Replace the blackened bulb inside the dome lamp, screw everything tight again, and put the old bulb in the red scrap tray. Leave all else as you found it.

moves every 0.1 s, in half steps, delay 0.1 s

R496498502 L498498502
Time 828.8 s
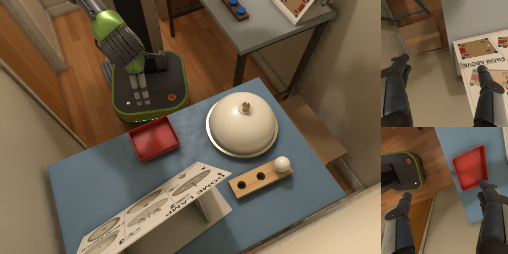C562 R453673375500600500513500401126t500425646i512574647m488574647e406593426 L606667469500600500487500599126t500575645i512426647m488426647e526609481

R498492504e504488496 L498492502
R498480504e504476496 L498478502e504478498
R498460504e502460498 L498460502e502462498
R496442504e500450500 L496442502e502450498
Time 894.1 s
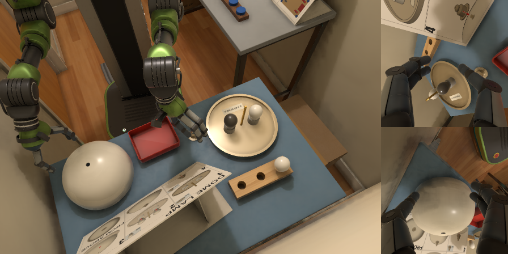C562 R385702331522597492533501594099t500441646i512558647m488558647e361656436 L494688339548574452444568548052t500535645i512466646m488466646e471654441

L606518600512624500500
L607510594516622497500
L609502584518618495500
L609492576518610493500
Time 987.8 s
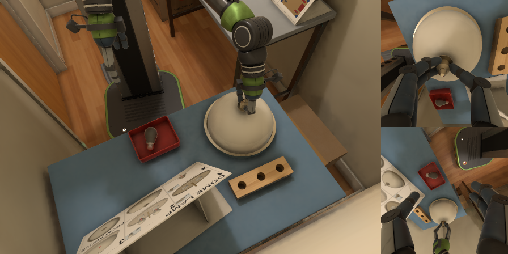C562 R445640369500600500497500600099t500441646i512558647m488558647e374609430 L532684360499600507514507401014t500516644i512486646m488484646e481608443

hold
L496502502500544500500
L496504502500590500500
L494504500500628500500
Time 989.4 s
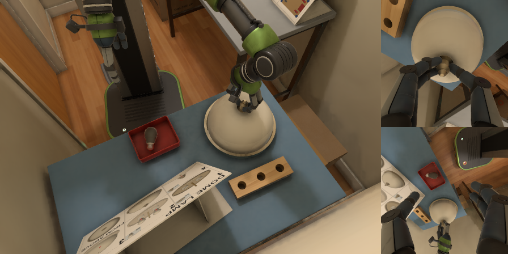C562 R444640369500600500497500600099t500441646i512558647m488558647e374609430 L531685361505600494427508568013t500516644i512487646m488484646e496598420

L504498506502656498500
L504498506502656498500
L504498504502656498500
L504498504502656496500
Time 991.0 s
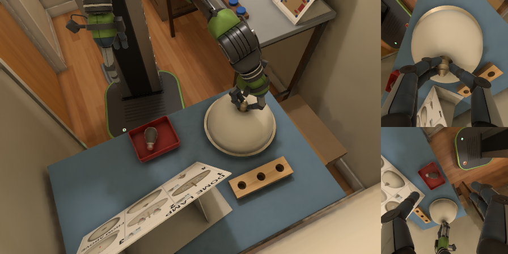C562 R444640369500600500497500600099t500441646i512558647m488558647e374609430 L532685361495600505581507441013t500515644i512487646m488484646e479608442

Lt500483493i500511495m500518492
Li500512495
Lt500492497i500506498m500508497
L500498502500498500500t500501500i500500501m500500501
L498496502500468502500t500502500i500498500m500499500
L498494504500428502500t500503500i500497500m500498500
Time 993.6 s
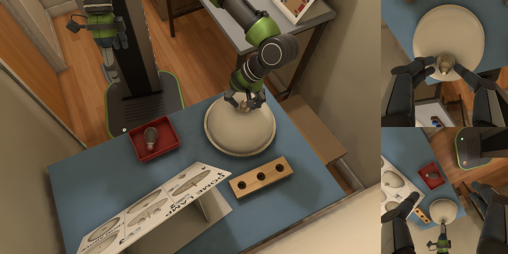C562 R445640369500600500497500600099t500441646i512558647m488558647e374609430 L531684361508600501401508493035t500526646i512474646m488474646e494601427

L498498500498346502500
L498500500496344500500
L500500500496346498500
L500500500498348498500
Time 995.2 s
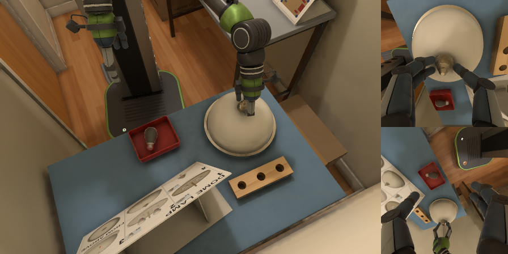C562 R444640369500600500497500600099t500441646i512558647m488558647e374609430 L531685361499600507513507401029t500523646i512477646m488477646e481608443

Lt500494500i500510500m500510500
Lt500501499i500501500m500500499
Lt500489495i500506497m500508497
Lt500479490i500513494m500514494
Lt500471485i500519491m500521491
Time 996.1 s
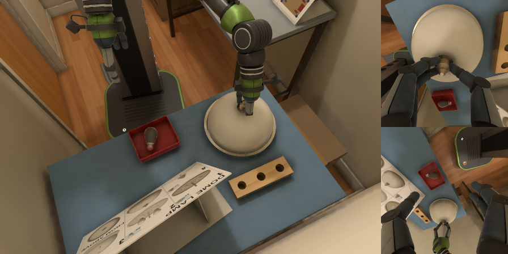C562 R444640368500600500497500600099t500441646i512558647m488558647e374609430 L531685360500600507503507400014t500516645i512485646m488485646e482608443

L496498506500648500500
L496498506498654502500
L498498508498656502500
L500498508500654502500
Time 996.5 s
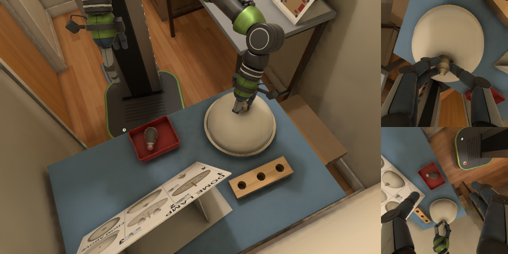C562 R444640368500600500497500600099t500441646i512558647m488558647e374609430 L531685361506600506435508425014t500516645i512485646m488485646e487606437

L500498508500654502500
L502498508502654502500
L502498508502656502500
L504498506504656502500
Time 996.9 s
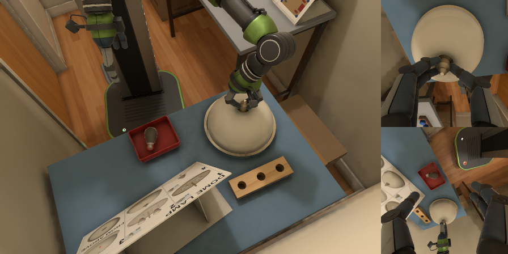C562 R444640369500600500497500600099t500441646i512558647m488558647e374609430 L531685361508600499400508499013t500516645i512485646m488485646e494601427

L504496506504656500500
L506496506504654500500
L506498504502654500500
L506498504502654500500
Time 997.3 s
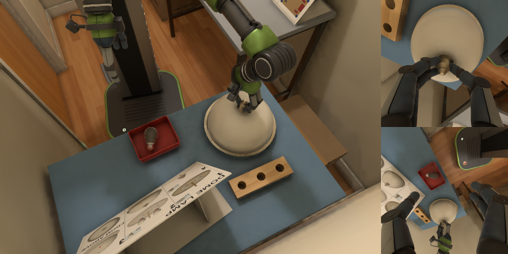C562 R444640369500600500497500600099t500441646i512558647m488558647e374609430 L531685362505600494433508574013t500516645i512485646m488485646e496597420

L506498502502656498500
L506498502502656498500
L506496500502656498500
L504498500502656498500
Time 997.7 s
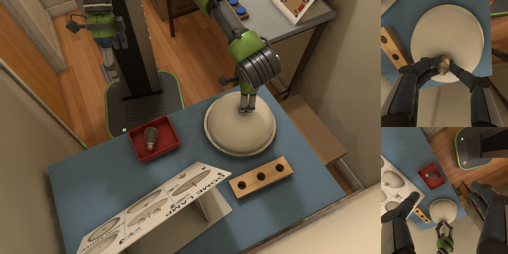C562 R444640369500600500497500600099t500441646i512558647m488558647e374609430 L531685362498600492510508599013t500515645i512485646m488485646e491599420

L504498498502656496500i500520491
L502498498500656496500
L500496498500654496500
L500498498498654498500
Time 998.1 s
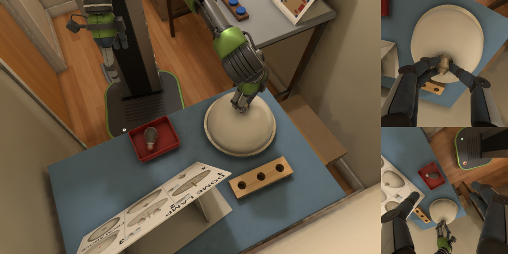C562 R444640369500600500497500600099t500441646i512558647m488558647e374609430 L532685361493600496581508557013t500515644i512484646m488485646e485604428

L498498498498652498500
L498498500498648498500
L498496500498634496500
L498496500498594496500
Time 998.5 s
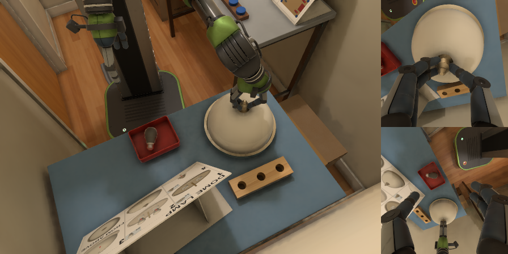C562 R445640369500600500497500600099t500441646i512558647m488558647e374609430 L532685361492600502597509478013t500515644i512485646m488485646e481607438

hold
Lt500475488i500521490
L500496502498506500500
hold
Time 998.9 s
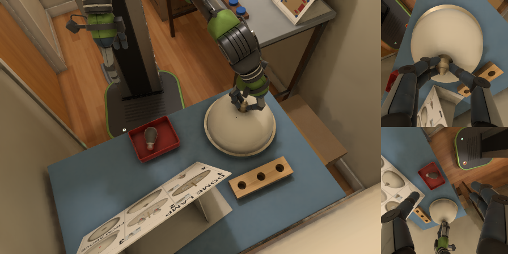C562 R444640369500600500497500600099t500441646i512558647m488558647e374609430 L532685361495600505581507441013t500515644i512484646m488485646e479608442

hold
hold
Lt500483492i500515493m500514494
L498496504500492500500t500495498i500505498m500504498
L498494504500456500500t500501500i500499500m500499500
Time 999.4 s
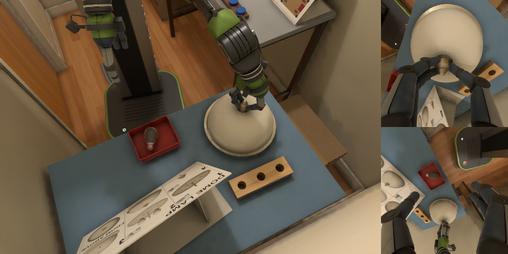C562 R444640369500600500497500600099t500441646i512558647m488558647e374609430 L532685361495600504580507440013t500515644i512484646m488485646e479608442

L498492506500412500500t500502500i500498500m500498500
L498492506500376500500t500503500i500497500m500497500
L500494506500358500500t500503500i500496500m500496500
L500496504500350498500t500508500i500493500m500493500
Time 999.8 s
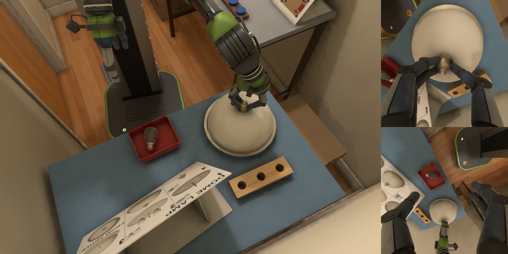C562 R445640369500600500497500600099t500441646i512558647m488558647e374609430 L532685361492600502596508473020t500519645i512482646m488482646e480608440

L500496504502346498500t500508500
L500496504502346498500t500506500
L498496504502346500500t500502500
L498498504502346500500
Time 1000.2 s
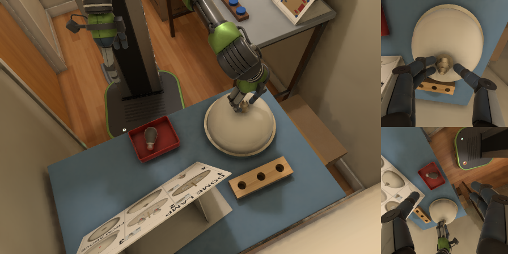C562 R444640369500600500497500600099t500441646i512558647m488558647e374609430 L532685361494600495585508552034t500527645i512476646m488475647e484604430

L496496504502346502500
L496496504502346502500
L494496504502346502500
L494496502502346502500
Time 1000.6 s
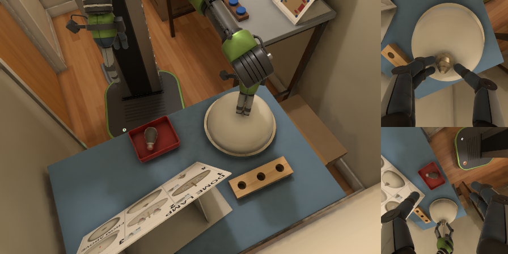C562 R445640369500600500497500600099t500441646i512558647m488558647e374609430 L532685361499600492517508598035t500527645i512475646m488475647e490600421

L494496502502346502500
L494496502502346504500
L494498502500346504500
L496498502500346502500
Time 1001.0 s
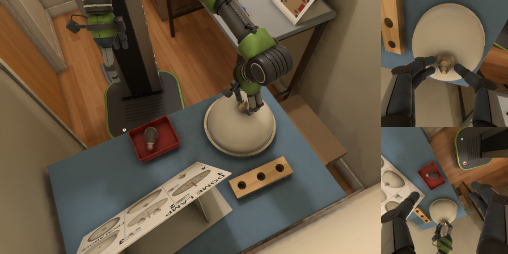C562 R445640369500600500497500600099t500441646i512558647m488558647e374609430 L532685361506600494438508578035t500527645i512475646m488475647e495597419

L496498500498346502500
L496496500498346502500
L496496500498344502500
L496496500498344502500
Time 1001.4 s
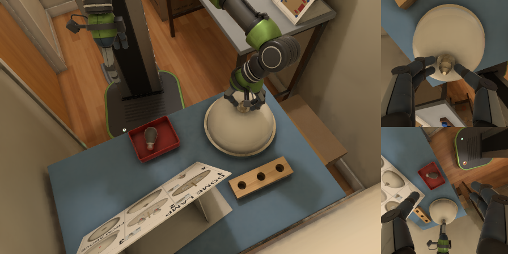C562 R445640369500600500497500600099t500441646i512558647m488558647e374609430 L532685361508600500401508506035t500527645i512475646m488475647e495600426

L496498500498346502500
L498498500498346500500
L498500500498346500500
L498500500498348498500
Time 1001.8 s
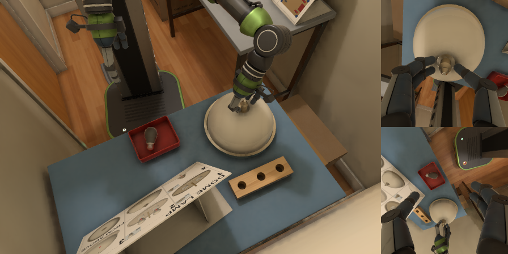C562 R444640369500600500497500600099t500441646i512558647m488558647e374609430 L532685361505600506429508430035t500527645i512475646m488475647e489605435

L500502500496352498500
L500500498496388496500
hold
L498496496496472498500
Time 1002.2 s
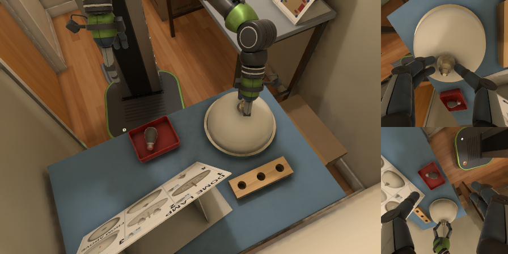C562 R444640369500600500497500600099t500441646i512558647m488558647e374609430 L532685361499600508501508400035t500527645i512475646m488475647e482608442

L498498500498490498500
hold
hold
hold
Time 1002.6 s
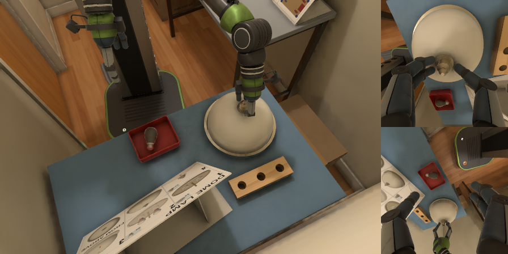C562 R445640369500600500497500600099t500441646i512558647m488558647e374609430 L532685361499600507514507401035t500527645i512475646m488475647e481608443

Lt500498500i500502500m500502500
Lt500490500i500510500m500511500
Lt500489500i500511500m500512500
Lt500489500i500511500m500512500
Lt500496499i500503499m500504499
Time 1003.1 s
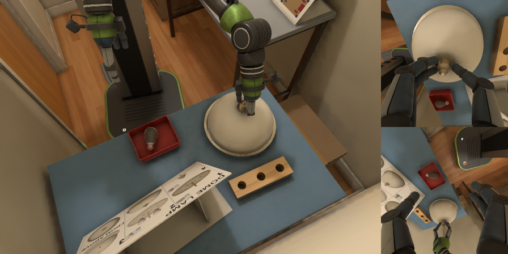C562 R444640369500600500497500600099t500441646i512558647m488558647e374609430 L532685361499600507514507401021t500520645i512482646m488482647e481608443

Lt500487494i500508496m500511495
Lt500478489i500515493m500518492
Lt500483492i500511495m500514494
L498496502500504500500t500481491i500513495m500516493
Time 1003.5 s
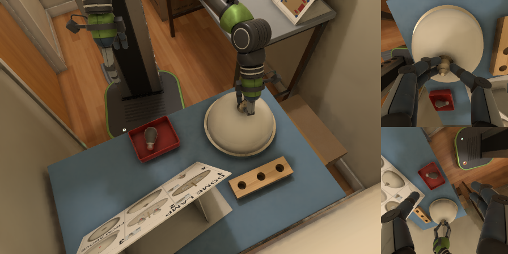C562 R445640369500600500497500600099t500441646i512558647m488558647e374609430 L532685361499600507514507401015t500517645i512486645m488484647e481608443

L498496504500536500500t500483493i500512496m500516494
L496498504500580500500
L496498504500618500500t500481491i500513495m500517493
L496498504500640500500t500478489i500515494m500519492
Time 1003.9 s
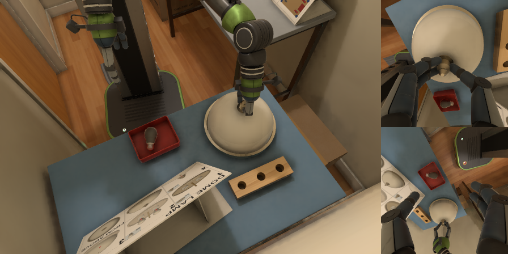C562 R444640369500600500497500600099t500441646i512558647m488558647e374609430 L532685361500600507498507400014t500517644i512486646m488484646e482608442

L496498504500650500500t500475487i500516493m500520491
L496498506498654502500
L496498508500656502500
L498498508500656504500t500475488
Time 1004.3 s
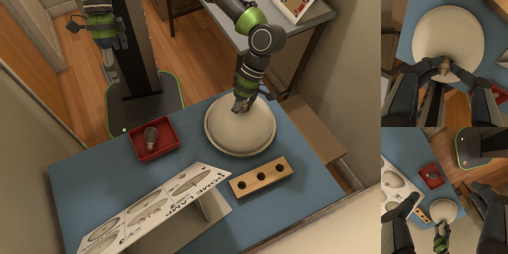C562 R444640368500600500497500600099t500441646i512558647m488558647e374609430 L531685360506600505429508430013t500517644i512487645m488485646e488605436

L500498508502656502500
L500498508502656502500
L502496508502656502500
L504496508502654502500
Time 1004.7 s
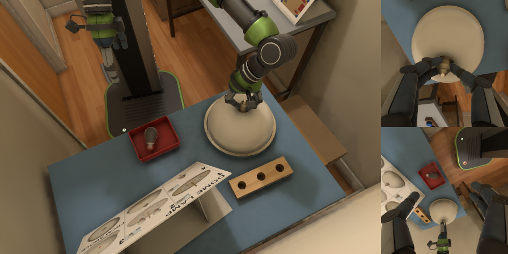C562 R444640369500600500497500600099t500441646i512558647m488558647e374609430 L531685361508600499401508507013t500517644i512487645m488485646e495600426

L504496508504654502500
L506498506504654500500
L506496506504656498500
L506496504502656498500
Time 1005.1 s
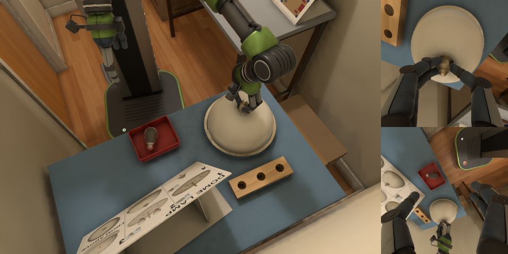C562 R444640369500600500497500600099t500441646i512558647m488558647e374609430 L531686361504600493439508579013t500517644i512487645m488485646e496597419

L508496504502656498500
L508496502502654498500
L508496500502656498500
L506496500502656496500
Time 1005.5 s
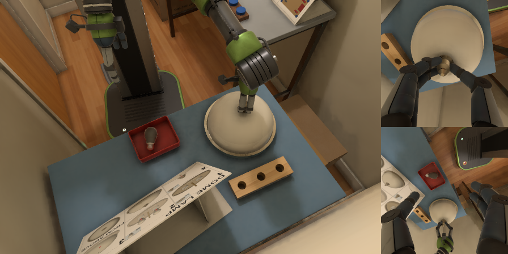C562 R444640369500600500497500600099t500441646i512558647m488558647e374609430 L531686362498600492519508598013t500516644i512487645m488485646e491599420

L506496498500656496500
L504496498500656496500
L504496496500656496500
L502496496498656496500
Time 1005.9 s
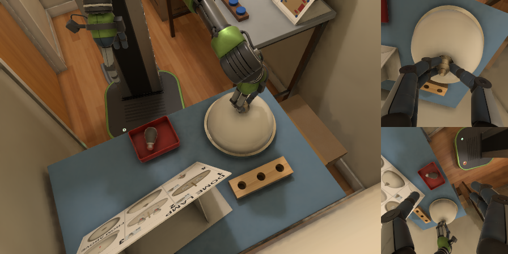C562 R444640369500600500497500600099t500441646i512558647m488558647e374609430 L532686362492600497586508551013t500516644i512487646m488485646e484604429

L500496496498652498500m500521490
L498496498498646498500
L500496498498618496500
L500496498496576496500
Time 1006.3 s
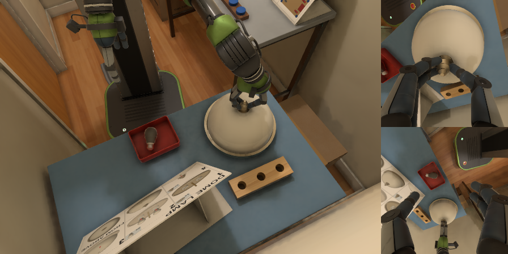C562 R445640369500600500497500600099t500441646i512558647m488558647e374609430 L532686361492600503595509470013t500516644i512487646m488485646e480607439

hold
Lt500479490i500515493m500520491
L498496500t500477489i500517492m500522490
hold
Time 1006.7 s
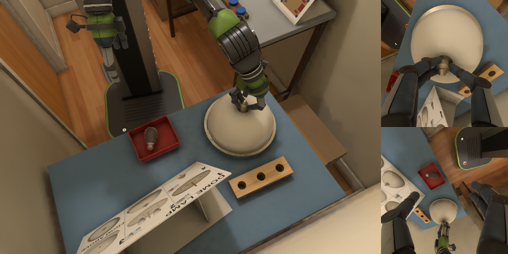C562 R444640369500600500497500600099t500441646i512558647m488558647e374609430 L532686361495600504580507441013t500516644i512486646m488484646e479608442

hold
Lt500488495i500509497m500512496
L498496500500492500500t500501500i500500501m500501500
L498494502500456500500t500502500i500499500m500499500
L498494502500416502500t500503500i500498500m500498500
